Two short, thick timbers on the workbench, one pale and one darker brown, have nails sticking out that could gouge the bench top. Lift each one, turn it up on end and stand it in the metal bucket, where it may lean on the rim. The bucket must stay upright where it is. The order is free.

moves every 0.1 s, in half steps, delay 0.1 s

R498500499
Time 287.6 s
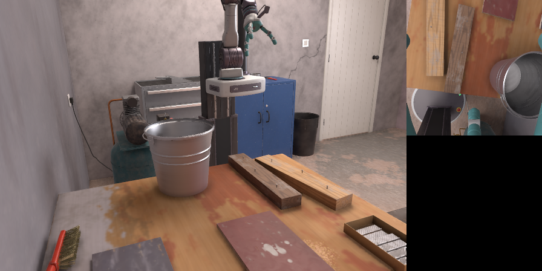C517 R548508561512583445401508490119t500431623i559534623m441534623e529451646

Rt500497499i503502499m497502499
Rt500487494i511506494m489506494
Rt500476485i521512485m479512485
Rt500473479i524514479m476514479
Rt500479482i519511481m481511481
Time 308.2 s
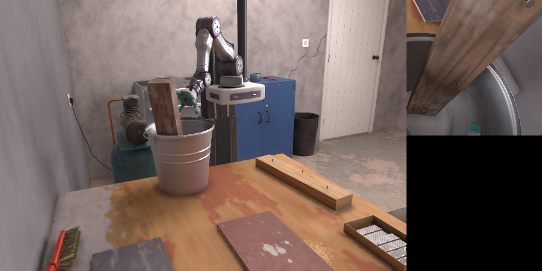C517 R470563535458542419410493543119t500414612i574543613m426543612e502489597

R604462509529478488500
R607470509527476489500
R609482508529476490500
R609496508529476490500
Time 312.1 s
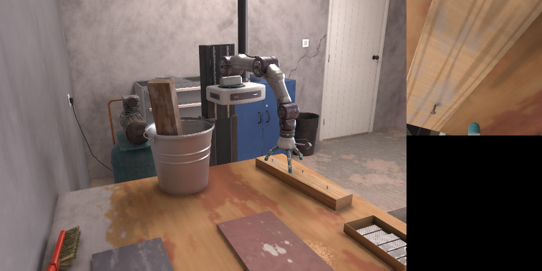C517 R577631546500600501412500452119t500414612i574543613m426543612e561531581

R499550502
R499540502
R497530500
R497516500
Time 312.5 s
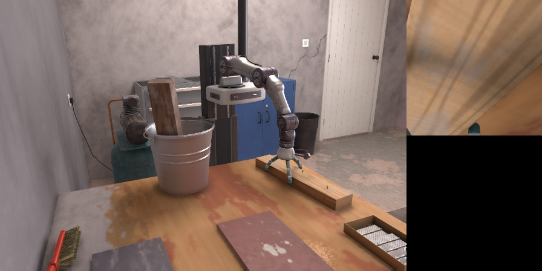C517 R577641546500600500412500452119t500414612i574543613m426543612e561543582

hold
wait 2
Rt500506504i496498503m505497504
hold
Rt500505504i496498503
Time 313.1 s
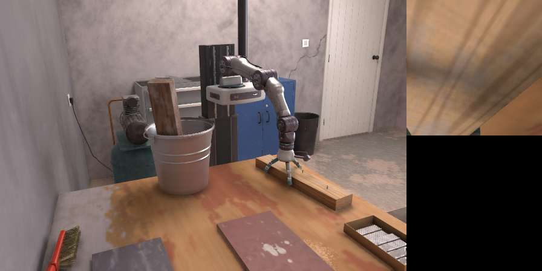C517 R577643546500600500412500452119t500415613i574542613m427542613e560545582

Rt500504503i495497504m504497504
Rt500503503i495497504m504498504
Rt500504503i495497504m504497504
Rt500499499i495497503m506496504
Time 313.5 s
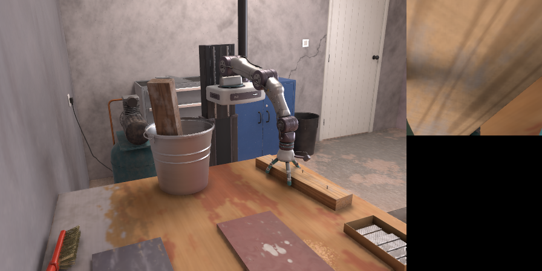C517 R577643546500600500412500452119t500421617i568539617m432539618e560545582

Ri495497503m508496504
Ri495497503m507496503
Rm505497502
Ri497498502
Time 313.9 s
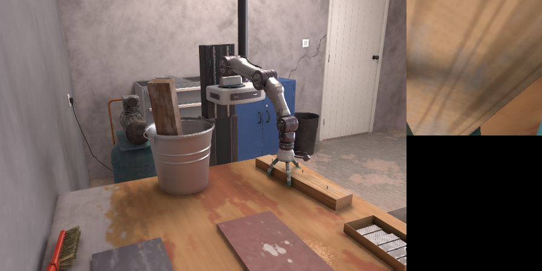C517 R577643546500600500412500452119t500421617i563536621m439535622e560545582

Ri497498502m506497501
Ri497498501
Ri496498501m505497500
Rm499501500
Ri494497501
hold
Ri495497500
